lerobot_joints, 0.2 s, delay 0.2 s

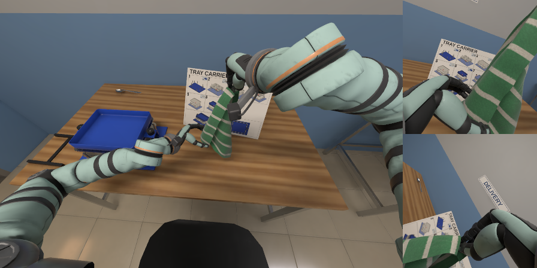R joints 87 49 -45 133 83 -120 100, 458 -48 391, 50 0 -86, 78 42 45, 0, tips 12 27 104, 17 38 104, 3 36 104. L joints 39 49 -48 133 30 -59 134, 435 17 194, 12 -87 -47, -99 -14 0, 62, tips 12 -2 104, 18 -76 105, 3 -77 105. Torso joints 242. Base. Head 4 44. Camera 140 6 581, 62 5 -78, 7 -100 -1
{"right_j1.pos": 87.3, "right_j2.pos": 48.8, "right_j3.pos": -44.5, "right_j4.pos": 133.5, "right_j5.pos": 82.8, "right_j6.pos": -119.7, "right_j7.pos": 100.4, "right_grip.pos": 0, "right_thumb_x.pos": 12.4, "right_thumb_y.pos": 27.0, "right_thumb_z.pos": 104.4, "right_index_x.pos": 17.2, "right_index_y.pos": 37.7, "right_index_z.pos": 103.9, "right_middle_x.pos": 3.3, "right_middle_y.pos": 35.8, "right_middle_z.pos": 104.4, "left_j1.pos": 39.0, "left_j2.pos": 48.7, "left_j3.pos": -47.7, "left_j4.pos": 133.1, "left_j5.pos": 30.2, "left_j6.pos": -58.5, "left_j7.pos": 134.3, "left_grip.pos": 77, "left_thumb_x.pos": 12.3, "left_thumb_y.pos": -1.9, "left_thumb_z.pos": 104.4, "left_index_x.pos": 18.1, "left_index_y.pos": -76.5, "left_index_z.pos": 105.3, "left_middle_x.pos": 3.3, "left_middle_y.pos": -76.5, "left_middle_z.pos": 104.8, "t1.pos": 242.0, "forward.pos": 0.0, "left.pos": 0.0, "turn_left.pos": 0.0, "pan.pos": 4.0, "tilt.pos": 44.1}

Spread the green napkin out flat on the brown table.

{"right_j1.pos": 87.3, "right_j2.pos": 48.8, "right_j3.pos": -44.6, "right_j4.pos": 133.5, "right_j5.pos": 82.8, "right_j6.pos": -119.7, "right_j7.pos": 100.5, "right_grip.pos": 0, "right_thumb_x.pos": 14.2, "right_thumb_y.pos": 46.5, "right_thumb_z.pos": 97.4, "right_index_x.pos": 16.1, "right_index_y.pos": 26.3, "right_index_z.pos": 98.4, "right_middle_x.pos": 4.1, "right_middle_y.pos": 31.6, "right_middle_z.pos": 101.6, "left_j1.pos": 39.0, "left_j2.pos": 49.0, "left_j3.pos": -47.5, "left_j4.pos": 133.0, "left_j5.pos": 30.4, "left_j6.pos": -58.2, "left_j7.pos": 134.2, "left_grip.pos": 66, "left_thumb_x.pos": 12.3, "left_thumb_y.pos": -6.9, "left_thumb_z.pos": 104.5, "left_index_x.pos": 18.1, "left_index_y.pos": -71.5, "left_index_z.pos": 105.3, "left_middle_x.pos": 3.3, "left_middle_y.pos": -71.5, "left_middle_z.pos": 104.8, "t1.pos": 242.0, "forward.pos": 0.0, "left.pos": 0.0, "turn_left.pos": 0.0, "pan.pos": 3.9, "tilt.pos": 44.0}
